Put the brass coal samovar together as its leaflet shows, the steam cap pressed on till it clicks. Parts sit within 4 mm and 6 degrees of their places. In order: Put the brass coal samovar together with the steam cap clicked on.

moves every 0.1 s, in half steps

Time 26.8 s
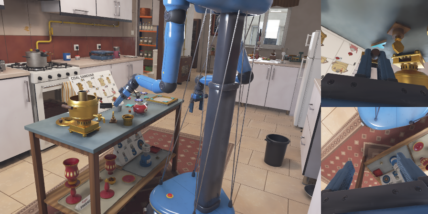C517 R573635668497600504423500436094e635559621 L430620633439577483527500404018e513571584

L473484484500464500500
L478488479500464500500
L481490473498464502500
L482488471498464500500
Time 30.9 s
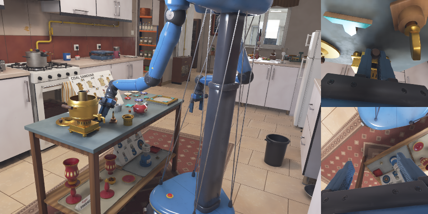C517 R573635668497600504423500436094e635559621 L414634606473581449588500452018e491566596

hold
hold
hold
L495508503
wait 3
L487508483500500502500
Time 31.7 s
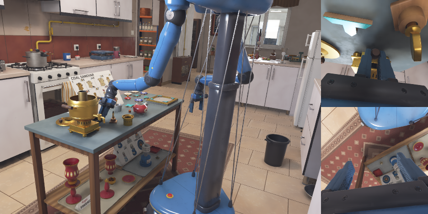C517 R573635668497600504423500436094e635559621 L413635606473581449588500452018e491565596

L477510464497500503500
L473512457493500503500
L473510457493500503500
L474510461493500505500
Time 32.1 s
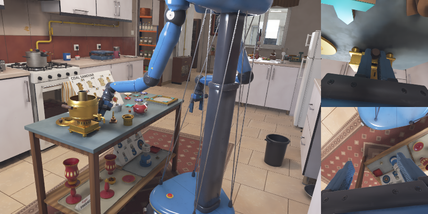C517 R573635668497600504423500436094e635559621 L409636596471579446588500453018e489565594

L479512467493500505500
L487508483
L495508497
hold
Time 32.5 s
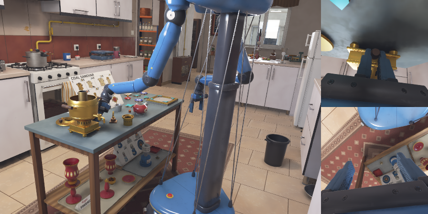C517 R574635668497600504423500436094e635559621 L406636592469577444588500452018e488565594

hold
L498508502500500500518
hold
hold
hold
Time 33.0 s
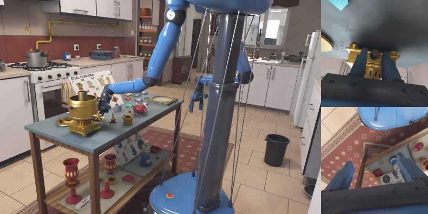C517 R573635668497600504423500436094e635559621 L406637592469577444588500452036e488565594

hold
hold
L500502510
L507496524
L516486538502496498500
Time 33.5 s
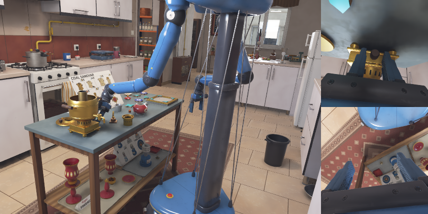C517 R573635668497600504423500436094e635559621 L407636594469577444588500452036e489565594

L525478546509488496500
L532468550514482493500
L536458551516476491500
L538452549518474492500
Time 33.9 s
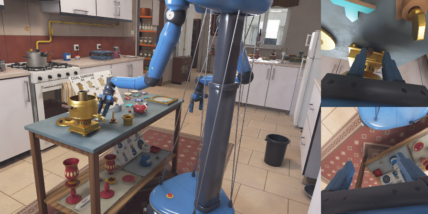C517 R573635668497600504423500436094e635559621 L415627604480583448593500464036e491566596

L539454547520474492500
L540464543522474495500
L542478542522474495500
L539494537522474495500
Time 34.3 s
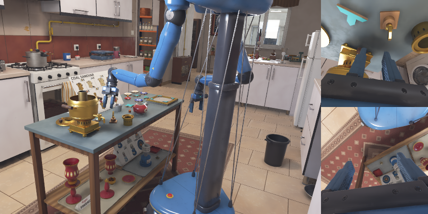C517 R573635668497600504423500436094e635559621 L424618614492591460599501483036e493566595

L532506532519472496500
L524514524517474498500
L513520515515480499500
L505518507510486500500
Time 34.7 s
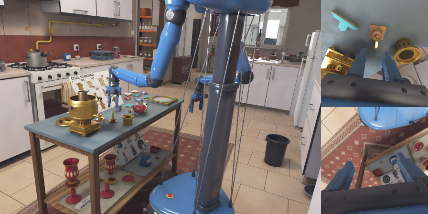C517 R573635668497600504423500436094e635559621 L430620618500595470600500500036e494567594

hold
L497506503
hold
hold
L498534500502498498496
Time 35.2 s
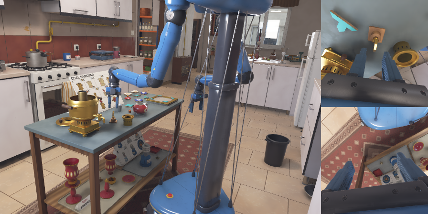C517 R573635668497600504423500436094e635559621 L431621619501596473600500504036e495567594

L499560496
L497564495
L497552497
L498530500
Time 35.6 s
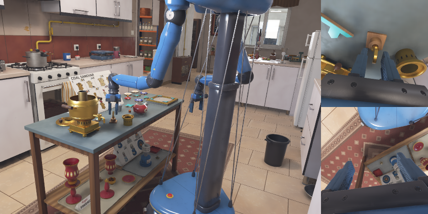C517 R573635668497600504423500436094e635559621 L431633617502597474600499505032e494567593

hold
L497506503
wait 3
L498506502500500500468
hold
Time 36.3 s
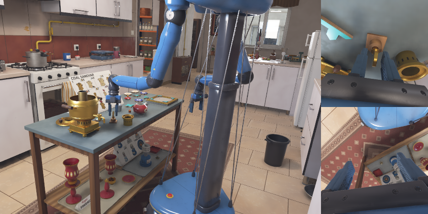C517 R573635668497600504423500436094e635559621 L431634617502597475600500505032e494567593

hold
hold
hold
hold
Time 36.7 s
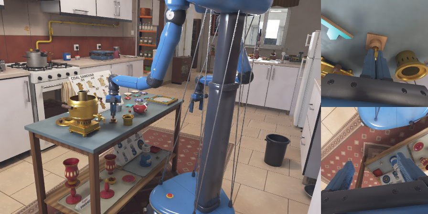C517 R574635668497600504423500436094e635559621 L431634617501597475600500505006e494567593

hold
hold
L498496502
L498480502
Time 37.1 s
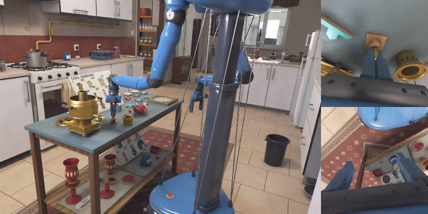C517 R573635668497600504423500436094e635559621 L431633617501597475600500505006e495567593

L498464500500502500500
L501454496500508500500
L506448481500516500500
L514448454502524500500
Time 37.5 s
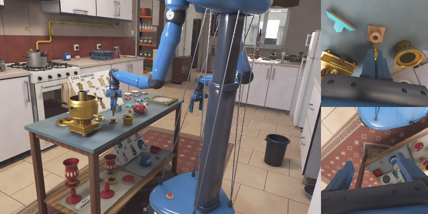C517 R573635668497600504423500436094e635559621 L432622615499597475600500498006e498568591

L519454432500528498500
L519458420496528499500
L515462413494524501500
L508466408492516500500
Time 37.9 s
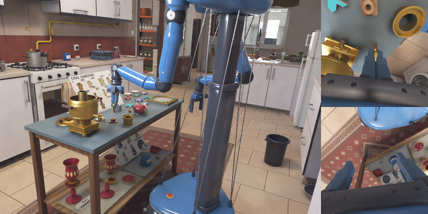C517 R573635668497600504423500436094e635559621 L436612598494597475598500478006e508570583

L498468407489512502500
L483468408489508502500
L470470412491508502500
L462470414496508501500
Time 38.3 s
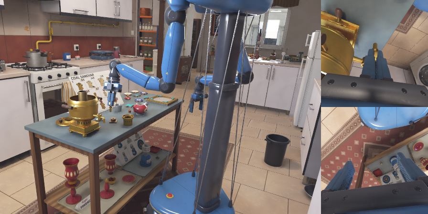C517 R574635668497600504423500436094e635559621 L433604577491595470596500471006e511571580

L454472418498512500500
L451478424502518498500
L458488440505520497500
L474502468507520497500
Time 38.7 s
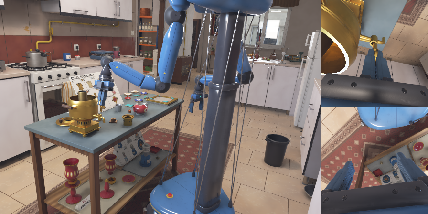C517 R573635668497600504423500436094e635559621 L424599561489596474591500459006e504570579

L486508489505516497500
L494506499
hold
hold
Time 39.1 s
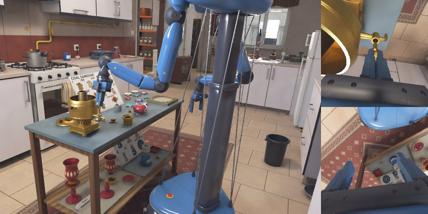C517 R573635668497600504423500436094e635559621 L423600559488597477588499453006e503570579

hold
hold
hold
L498500500
hold
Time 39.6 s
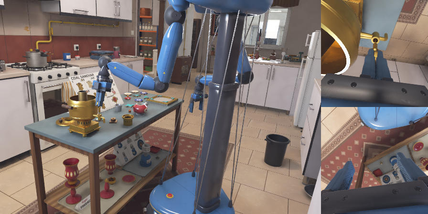C517 R573635668497600504423500436094e635559621 L423599559488597477588499453006e503570579

hold
hold
L497506503
L497510503
L499512504502500500500
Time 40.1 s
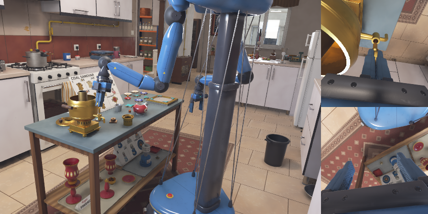C517 R573635668497600504423500436094e635559621 L423600559488597477588500453006e503570579

L499514504
L499514504
L497514503
L498514502
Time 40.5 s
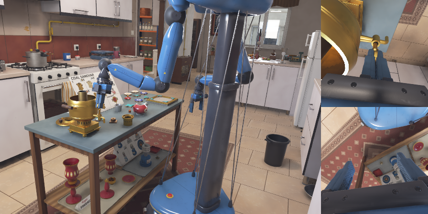C517 R573635668497600504423500436094e635559621 L423603560488597478588500453006e504570579

L498514502
L498514502
L498514502
L498514502
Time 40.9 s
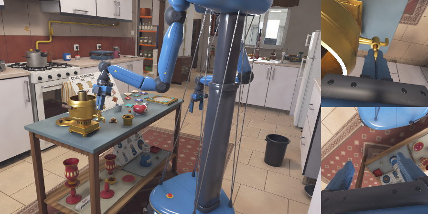C517 R573635668497600504423500436094e635559621 L423605560488597478588500453006e504570579

L498514502
L498514502
L498514502
L498512502
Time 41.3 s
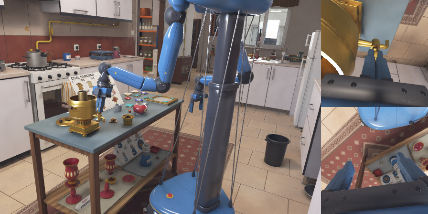C517 R573635668497600504423500436094e635559621 L423608560488597478588500453006e505570579

L498512502
L498512502
hold
hold
L498502502
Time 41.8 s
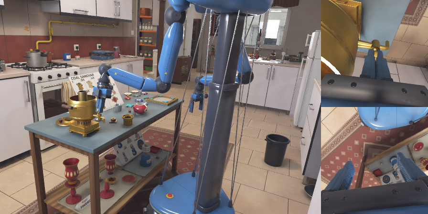C517 R574635668497600504423500436094e635559621 L423609560488597478588500453006e505570579

hold
hold
hold
L498504502500500500520
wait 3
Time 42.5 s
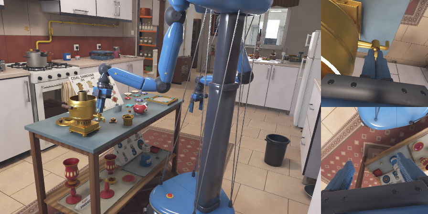C517 R574635668497600504423500436094e635559621 L423609560488597478588500453006e505570579

hold
hold
hold
hold
L499496504
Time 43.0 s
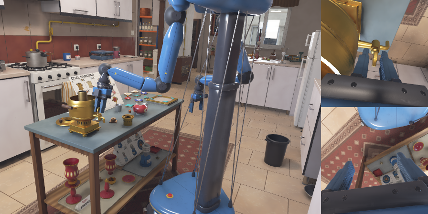C517 R573635668497600504423500436094e635559621 L423609560488597478588500453026e505570579

L499482504
L499470504498502502500
L497466503498508502500
L499468504498516502500
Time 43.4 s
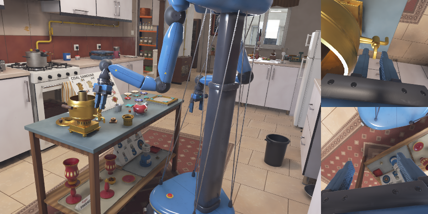C517 R573635668497600504423500436094e635559621 L423603560487596477587500451026e505570579

L500468500495524503500
L505470495493530503500
L508470492493532503500
L511470488495532505500
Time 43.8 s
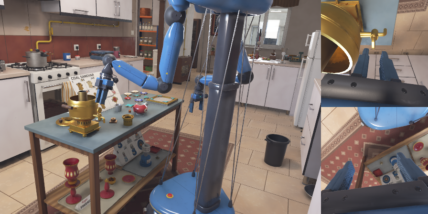C517 R573635668497600504423500436094e635559621 L424595559479595477574500433026e508570579

L516468481495532505500
L519468478495530505500
L519474480495528503500
L514480483495522503500
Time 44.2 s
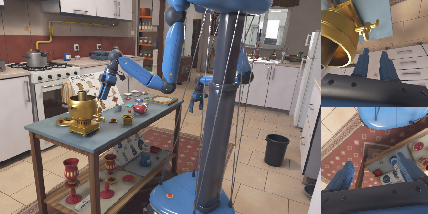C517 R573635668497600504423500436094e635559621 L428587554470593480556500417026e513571579

L506492493
L500502500500502500500
L498504502
hold
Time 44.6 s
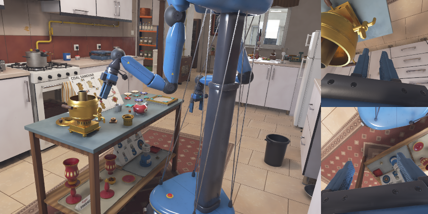C517 R573635668497600504423500436094e635559621 L430586553468593481552500415026e515571579

hold
B498501499
B496503496
B494505494
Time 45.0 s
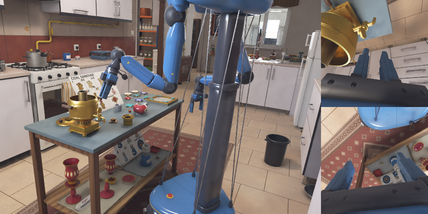C517 R574635667497600504423500436094e635559620 L429586553468593481552500414026e515571578

B492506492
B489508491
B487510489
B485512486
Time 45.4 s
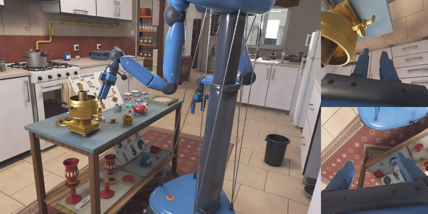C517 R576635661497600504421500439094e636559612 L428586551468593482549500413026e514571574

B483513484
B481514483
B479516481
B477518479
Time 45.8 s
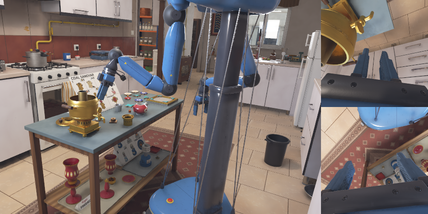C517 R580635651497600504418500443094e637559598 L426586548467593483544500410026e514571567

B475519477
B474520476
B472522474
B470524472
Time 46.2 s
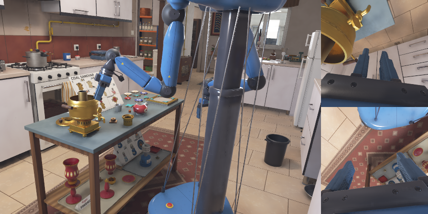C517 R584635635497600505414500449094e637559578 L423586544466593486538500407026e512571556

B469525471
B468526470
B466527468
B464528467
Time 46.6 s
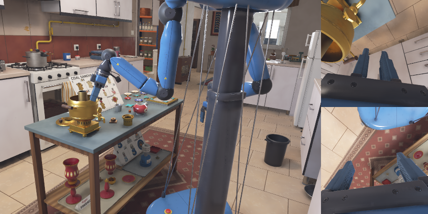C517 R587635618498600505410500457094e635559554 L420586541464593489530500405026e508571543

B464528467
B464530466
B463531466
B461532464
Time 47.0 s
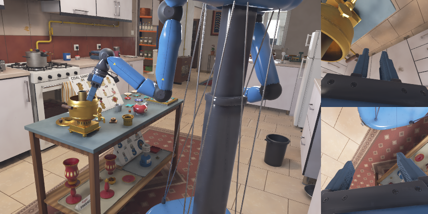C517 R591636596498600504406499467094e633559527 L417584538463592492519500402026e501571529

B459532462
B458533461
B458533461
B458533461
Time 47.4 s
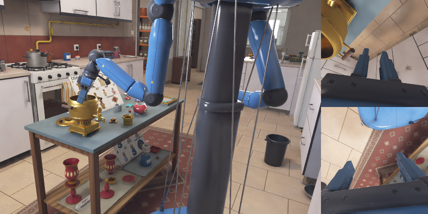C517 R588635566499600506402501479094e624559497 L407586530463593498506500400026e493571515

B459532461
B459532461
B458534460
B457534460
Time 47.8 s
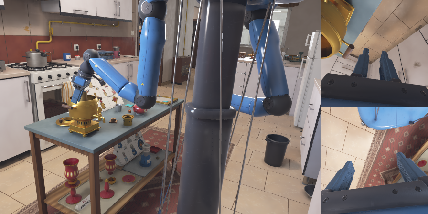C517 R585636541500600505400500491094e611559467 L401585528463593502494500400026e483571501

B458534461
B458533461
L499504506 B459533461
B459532462
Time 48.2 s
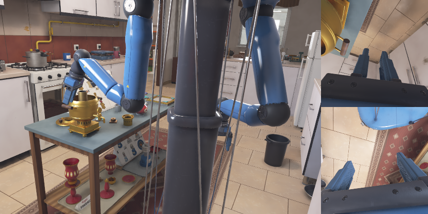C517 R578635515500600505400500504094e595559439 L393585525463593507482500402026e472571488

R493502503 B460532463
B460532463
B461531464
B462530465
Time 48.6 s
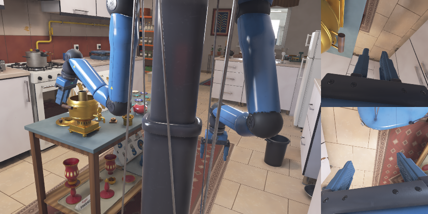C517 R568635492501600505401500515094e577559414 L386585523464593511471500404026e460571478

B464529466
B464528467
B465527468
B468527468
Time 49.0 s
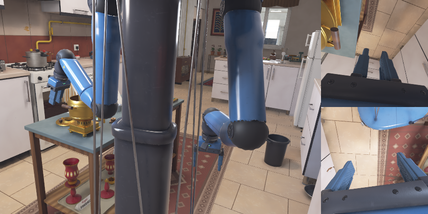C517 R556636473502600505403500525094e557558393 L378586522466593514461500408026e448571468

B471526469
B470524472
R513504495 B470522474
B472519475
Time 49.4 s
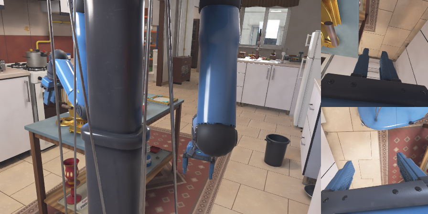C517 R545636457502600505406500534094e536558377 L373586523467593517453500412026e439571461

B474518477
B476519479
B478518481
B481516482
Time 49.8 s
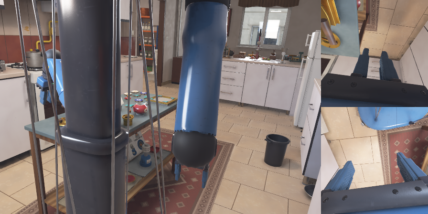C517 R537636447502600505408500539094e522558367 L369586523468593519448500415026e430571457

B483514484
B484511486
R502500498 B486509487
B489508489
